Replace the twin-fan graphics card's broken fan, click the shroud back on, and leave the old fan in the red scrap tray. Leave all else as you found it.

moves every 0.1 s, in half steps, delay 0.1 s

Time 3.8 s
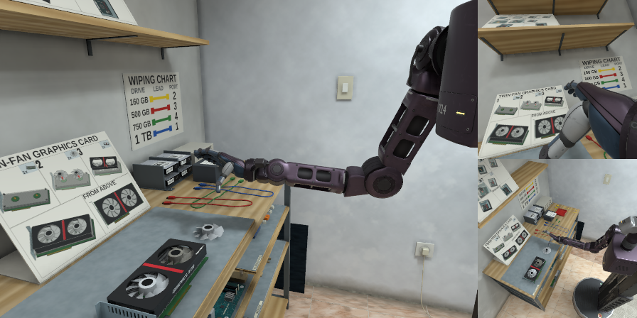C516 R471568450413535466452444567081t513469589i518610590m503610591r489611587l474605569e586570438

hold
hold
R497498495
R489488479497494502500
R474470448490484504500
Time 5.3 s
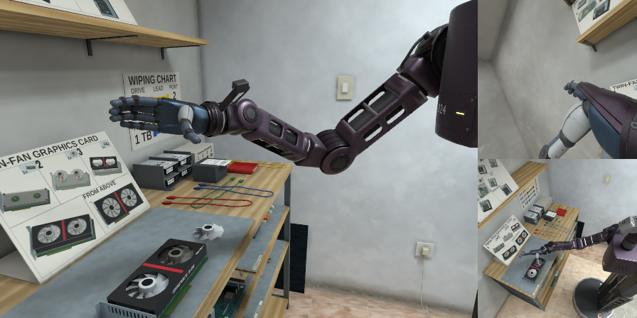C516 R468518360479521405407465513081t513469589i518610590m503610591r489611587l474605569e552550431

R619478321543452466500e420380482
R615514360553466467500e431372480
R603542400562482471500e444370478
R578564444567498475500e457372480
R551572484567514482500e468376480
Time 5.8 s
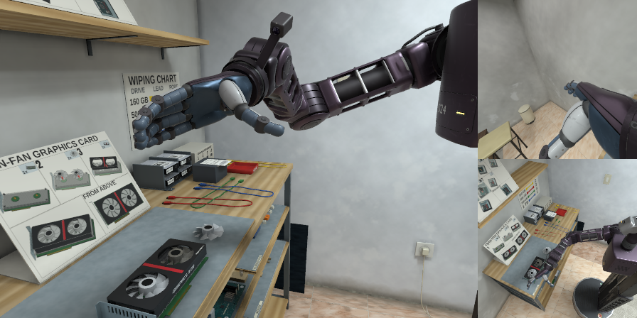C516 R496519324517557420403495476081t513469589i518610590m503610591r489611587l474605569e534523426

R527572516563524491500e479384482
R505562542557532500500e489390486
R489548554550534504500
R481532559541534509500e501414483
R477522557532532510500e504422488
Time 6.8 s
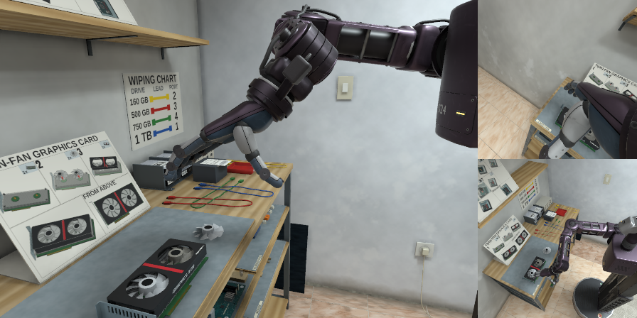C516 R493537342491594467402497518081t513469589i518610590m503610591r489611587l474605569e531485419

hold
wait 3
R505502497
hold
hold
hold
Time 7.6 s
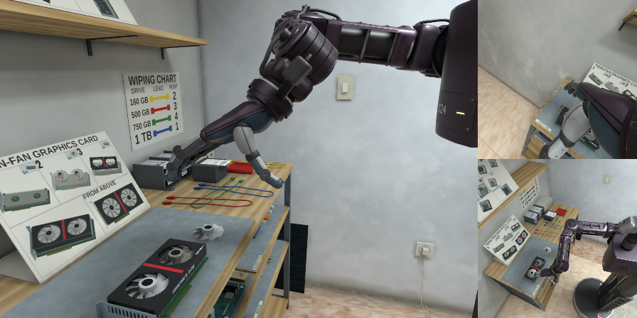C516 R493537342491594467402497518081t513469589i518610590m503610591r489611587l474605569e531486419

B502499499
B508493497
B518484495
B528475492
B536468488
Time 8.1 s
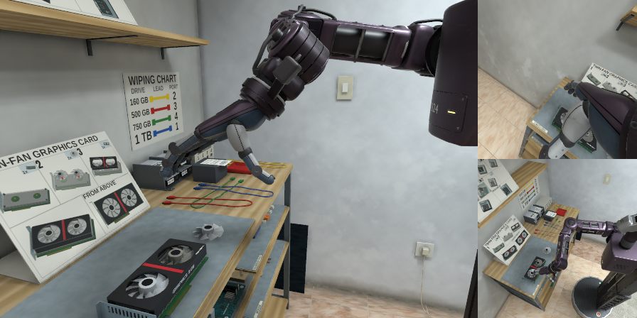C516 R490537347491594467402497519081t513469589i518610590m503610591r489611587l474605569e528486423

B542463486
B545460485
B545460486
B543461486
B539465487
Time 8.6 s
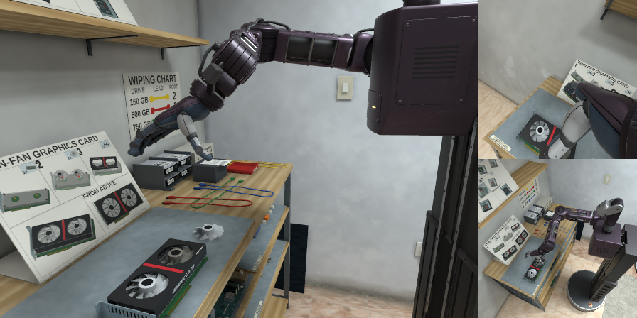C516 R466537379489594467403497524081t513469589i518610590m503610591r489611587l474605569e510486450

B532472490
B524480493
B514488496
hold
hold
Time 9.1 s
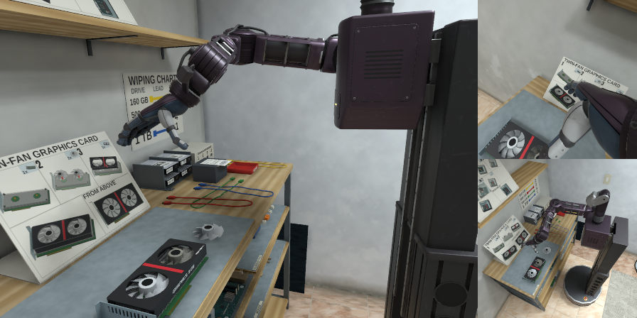C516 R454537398489594467404498527081t513469589i518610590m503610591r489611587l474605569e499485469

hold
hold
hold
hold
hold
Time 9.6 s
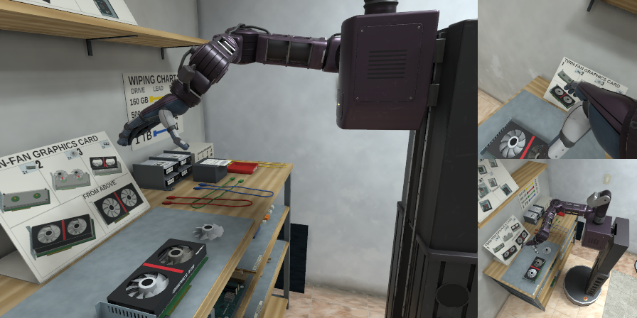C516 R455537397488594468404497527081t513469589i518610590m503610591r489611587l474605569e499486470

hold
hold
R502508499e500502500
R500520500e500514500
R502534499e500528500
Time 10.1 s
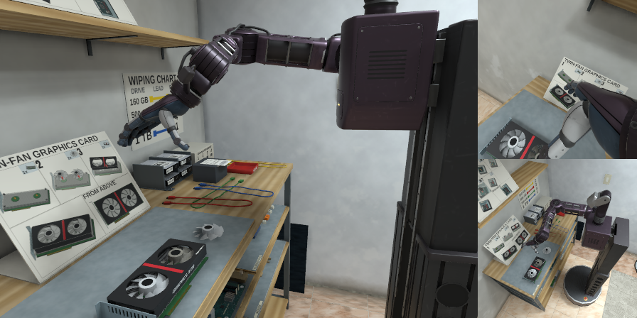C516 R455538397488594468404497527081t513469589i518610590m503610591r489611587l474605569e499486470

R502544499e500538500
R503550498e500542500
R502548499e500542500
R502544499e500540500
R502540499e500536500
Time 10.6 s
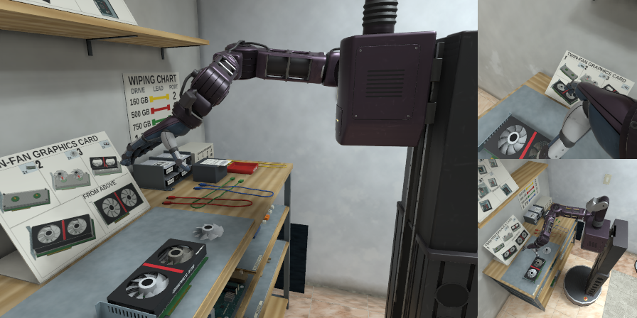C516 R455549397488594468404497527081t513469589i518610590m503610591r489611587l474605569e499496470

R502540499e500534500
R502536499e501532502
R502542499e500538500
R502540499e500536500
R502534499e501530502
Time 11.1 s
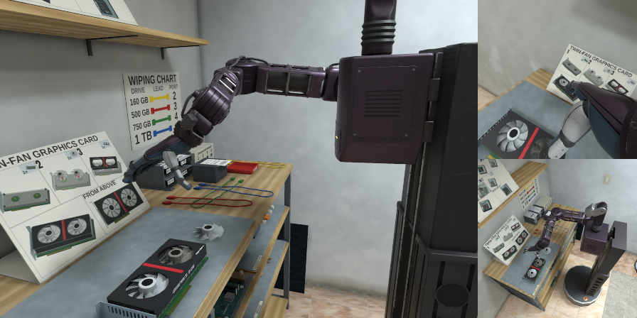C516 R455559397488594468404497527081t513469589i518610590m503610591r489611587l474605569e499505470

R502536499e502530499
R503544498e501540502
R503546498e500542500
R502542499e500538500
R502540499e500534500
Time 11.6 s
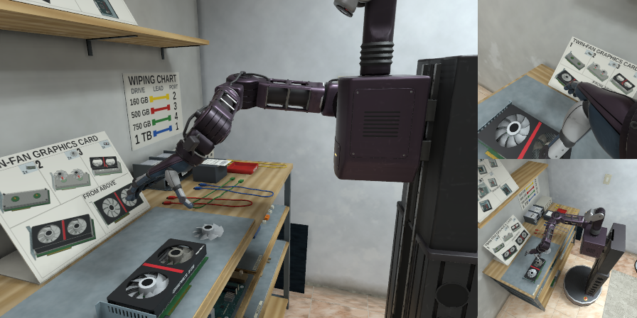C516 R455568397488594468404497527081t513469589i518610590m503610591r489611587l474605569e499515470

R502536499e500532500
R502528499e501526502
Re503514501
hold
hold
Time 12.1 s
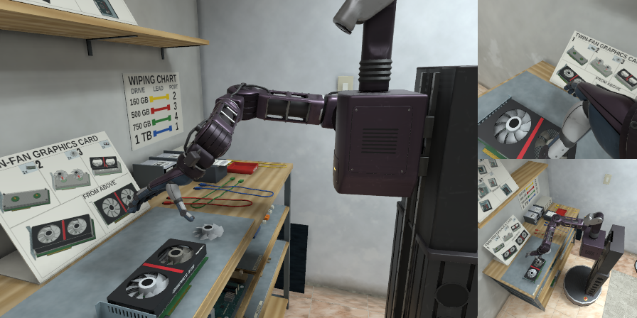C516 R455575397488594468404497527081t513469589i518610590m503610591r489611587l474605569e499523470

hold
hold
hold
R511526498e496532505
R520550497e495550508
R521562496e496562505
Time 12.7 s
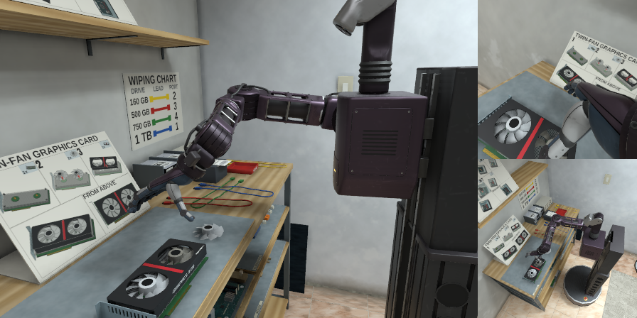C516 R456576397488594468404497527081t513469589i518610590m503610591r489611587l474605569e499525470

R516556495
R508544495e500540496
R504534495e501528497
R503520498
hold
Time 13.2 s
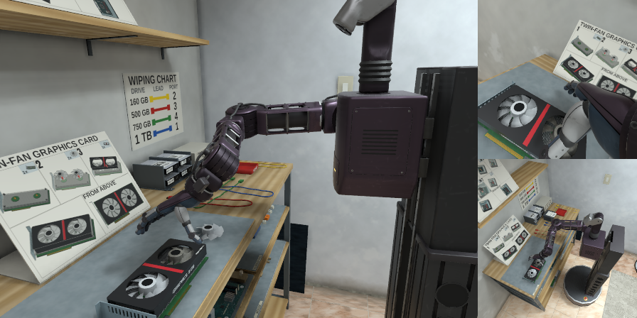C516 R458588396488594468404497527081t513469589i518610590m503610591r489611587l474605569e498537470

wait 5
R500502500
hold
hold
hold
R498526489t500502502i500499501r500497503l501498503e502530492
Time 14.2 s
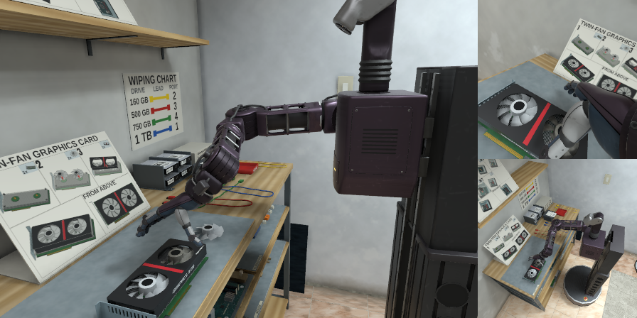C516 R458589396488594468404497527081t513469589i518610590m503610591r489611587l474605569e499538470

R494552480t500509506i500495503m500497501e505558482
R492564476t500503503i500499501m500499501e507566474
R493556478t500510506i500494503m500496502e511558479
R498546485t500497498i500500501m500499502e510550482
R500534488t500503502i500497502m500499501e509534487
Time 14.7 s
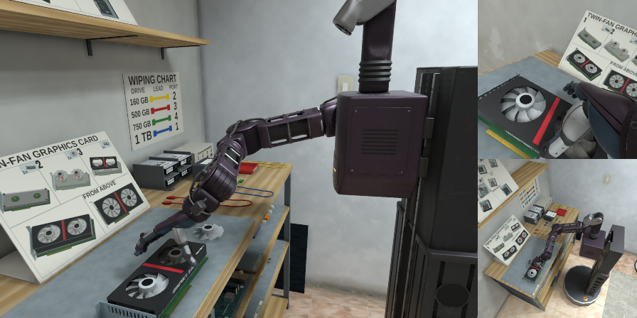C516 R457599392489594468404498527081t513475594i518607592m503608592r489608590l475603572e500550466

R499518494t500495497i500502499m500500501e504514495
Re502504499
Rt500496498
hold
Rt500499499
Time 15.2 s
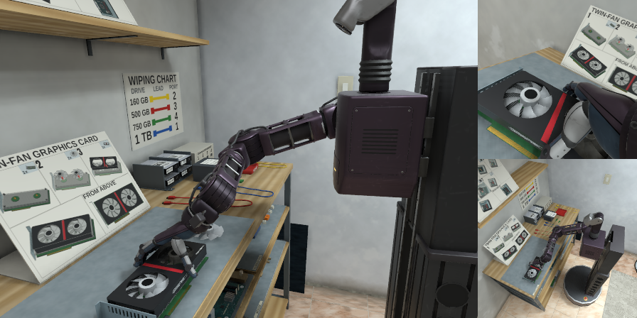C516 R456603391488594468404497527081t513472592i518606592m503607593r489608590l475603572e501555464

hold
hold
R502502499t500505504i500496504m500495504r500495504l501496505
hold
Ri500495504m500495504r500495504l501496505
Rt500498498i500493505m500495504r500495504l501496504
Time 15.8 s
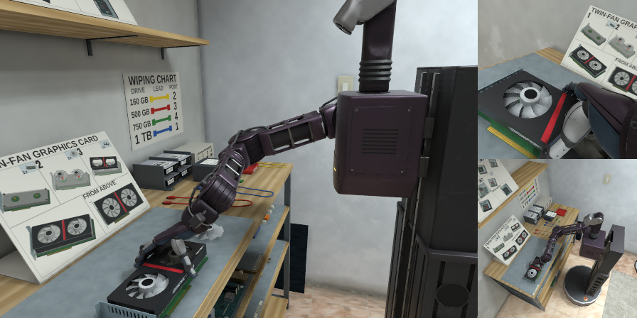C516 R456603391488594468404497527081t513474594i518604595m503604596r489604593l476600576e501555464

Ri500493504m500495503r500495503l501500500
Ri500493504m500495503r500495503l500501499
Ri500499500m500495503r500494503
Rm500495503r500501500
Rm500495503r500501499
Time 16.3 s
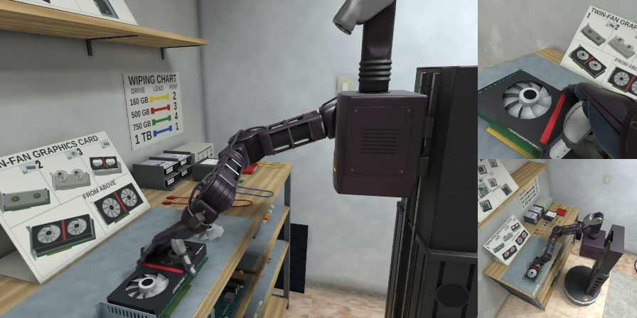C516 R456603391488594468404497527081t513472592i518599598m503597601r490598598l476600576e501555464

R503502498t500509506i500492504m500497501r500498501l500499501
Rt500521511i500485506m500493501r500496502
Rt501531512i499479506m500489501r500496502l500498502
Rt501528509r500496502
Rt501531508i499477507m500487503r500496502
Rt501530507l500499501
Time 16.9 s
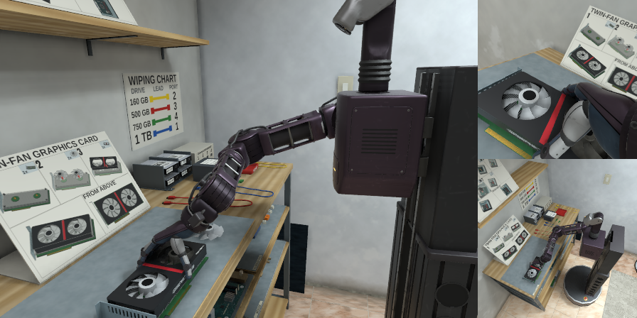C516 R456603391488594468404497527081t514482599i518595600m503595602r490597598l476598578e501555464

Rt501530506r500495502
Ri499477506l500499501
hold
R502504496
R504502495
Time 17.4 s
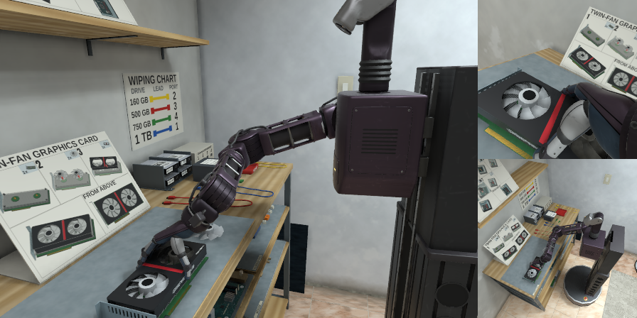C516 R456603391487594468404496527081t513485600i518596601m503594603r490596599l476597578e501555465

R505500497
R505498497
hold
R505496497l500498501
R503494498
hold
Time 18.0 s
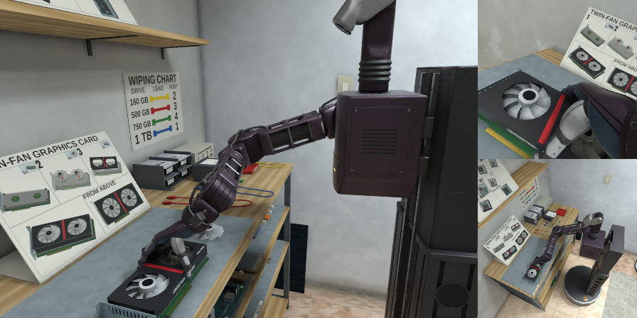C516 R456602391488594468404497527081t514485600i517596601m503594603r489595599l476596579e501555465

R502492499t501529506l500498502
R502490499l500497503
R502486499
R500484500t498531506i500479505m501489501r500498501l500499501
R500476500
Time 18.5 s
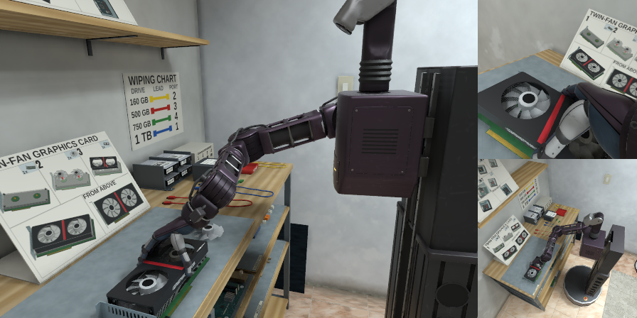C516 R456600391488594468404497527081t515483600i517595601m503593604r489594600l476594581e501553465

R500470500
R502468499
R502470499t498531506r501497501l501500500
R502480499
R502490499
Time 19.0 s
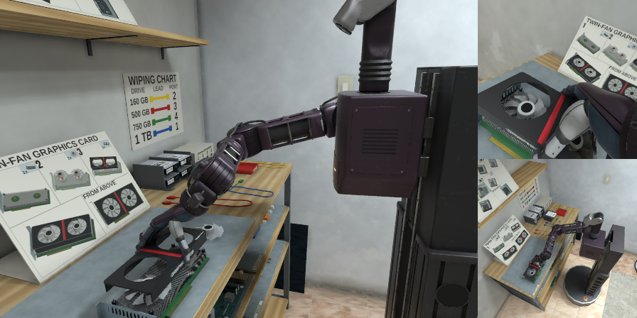C516 R456592391488594468404497527081t514483600i518595601m503593604r490594599l477596580e500550465

hold
Rt498531506m501489501l499500500
hold
hold
R475500525t498527506i500482505m501490501r500498501l499493505
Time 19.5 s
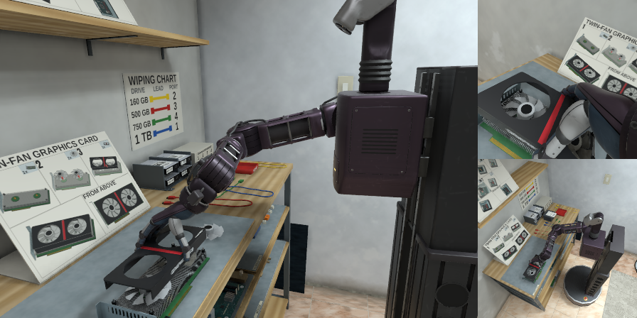C516 R456592391488594468404497527081t514483600i518595601m503593604r490594599l477596580e500549465

R448498549t497523506i500483505m501491501e498484539
R425498573499500503500t497521505i500485505m501492501r500499500e498486546
R418498580t497521506m500493501l500497502e500488545
R413498583t497521505i501487504m500494500l500499501e502490541
R413502580499500503500t497520506r500499501e501488532
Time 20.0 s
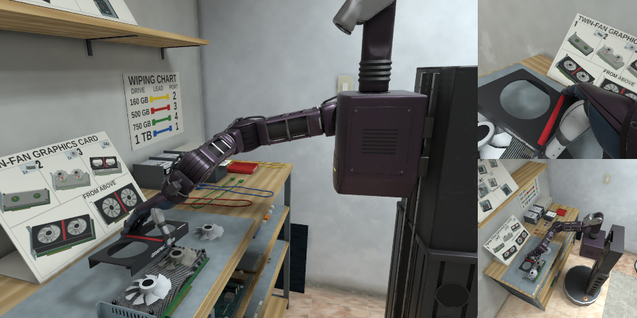C516 R441591405488594468404497527081t513481599i518594601m504592604r490593600l476591583e500548473

R422520572i500488504m500495501
R437542561t498518505l500499501
R461560539501500502500m500494501r500497501
R485566514l501500500
R500558500
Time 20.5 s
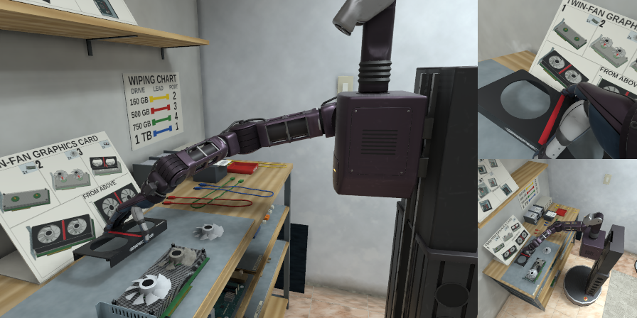C516 R425599420487594467404496527081t513482600i518595601m504593604r490594600l476593582e501550477

R503542498t499518505
R502522499
hold
hold
R501504497t502515505i500490503m500495501r500498501l499499501
Rt499504502i500497501m500498500r500499500
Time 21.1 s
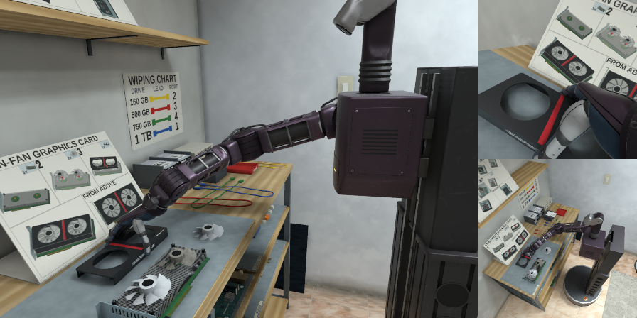C516 R425606420486594468404495527081t513483600i518595601m503593604r490594600l477594581e502555475

Rt500499499i500501499m500501499r500501499l500501499
Rt499498498i500503498m500503498r500503498l500502499
Rt504496497i500505497m500505497r500505497l500505496
R502502499t503491493i500509493m500511492r500510494l499509491
Rt498492493i500507494m500509493l499506494
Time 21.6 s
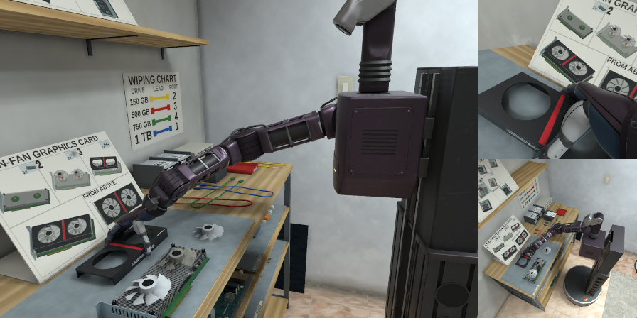C516 R425606420486594468404495527081t515478597i518599598m503598601r490598597l477598578e502555475

Rt496497497i500504497r499505496
R502496499t497501501m500501499l501500500
R502474499t499502502l500499501
R505448497498500501500
R525428491496498500500t500501500i500499500e495456534
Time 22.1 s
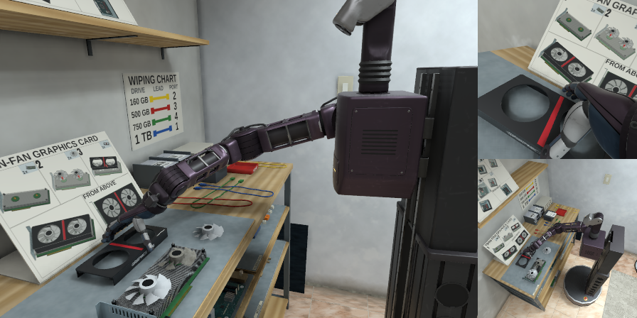C516 R425603420486594468404495527081t513474594i518605594m503605596r489605592l475601574e502554475

R551426484493498500500e498454546
R581446475490498499500
R601474470489498497500
R608494465489498497500
R605502465489498497500e510514524
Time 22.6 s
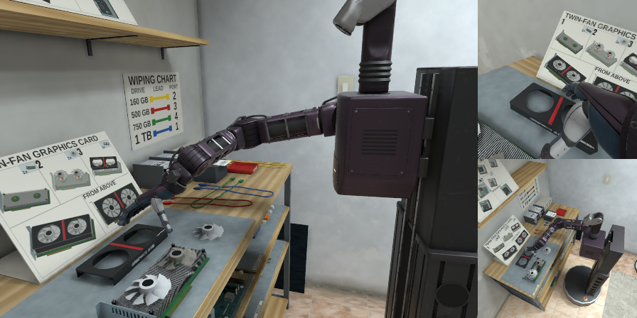C516 R442590415487591461403497526081t513474594i518604594m503605596r489605592l475601574e502548485

R593504468492498498500e508510516
R578504474493498497500e501496506
R558504480496500498500e496480500
R541502486e492470495
R522502491e494476499
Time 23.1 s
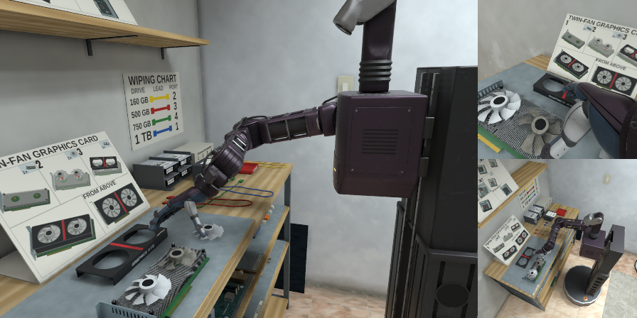C516 R461590409488589455403500526081t513474594i518604594m503605596r489605592l475601574e503550489

hold
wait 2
Rt500500501i499500501m500499500
Rt500503503i498496504m500490503r500493504l500499501
Rt502508506i496491507m500453497r500463505l501483512
Rt502512507i496486508m501439480r501435485l504449511
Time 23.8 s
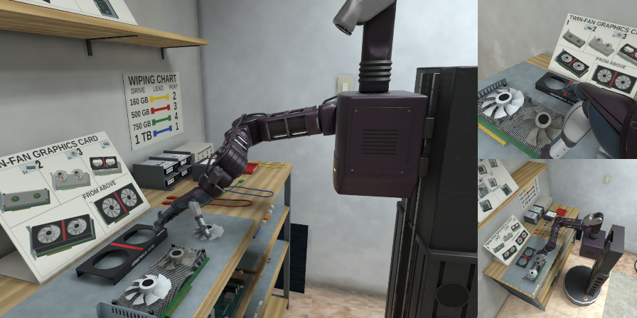C516 R463590408488589455403500525081t513475595i517604595m503602596r489604593l475601575e503547488

Rt501512506i497488506m502448468r502439465l507435487
Rr501465460l506450467
Rt500504502m501492486r500491475l503479466
Rt499501501m501498494r501499490l500497481
Rm500499495r500501497l500500493
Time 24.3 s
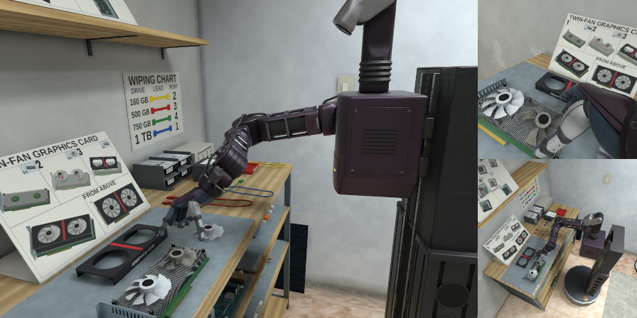C516 R463590408488589455403500525062t514489603i513589604m505538568r491534559l482533557e503547488

Rr501500498l500501498
Rl501500499
R501506497t499509501i499490499
R499512494t499512497i499482490
R496518490t500511496i500483488
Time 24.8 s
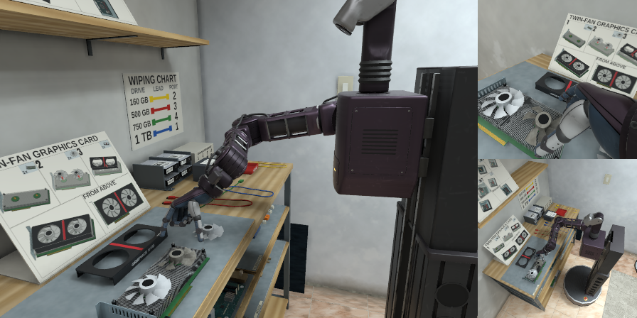C516 R463591408488589455403500525054t513493604i513583604m505537563r492534555l482533550e503547488

R495520489t500512489i501489489
R495522489t500512489i500497495
R495522489t500508495i500500499
R496520490t500504500i501494498m500500498r500500499l500500499
R498520489t500501499i500499500m501500500r499500500l500501500
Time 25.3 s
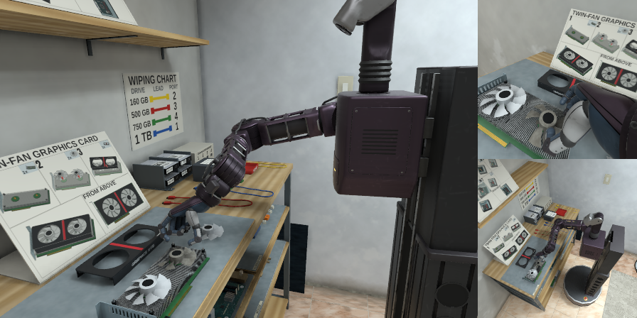C516 R461595406488589455403500525030t513511593i513568592m505537563r492534555l482533550e503550486

R498522489t500503498i500495499m500500499r500500499l500500499
R500522488t500498498i500502501m500500501r500500501l500500501
R498520489t500498499i500499500
R498520489t500500498i500502500
R499516491
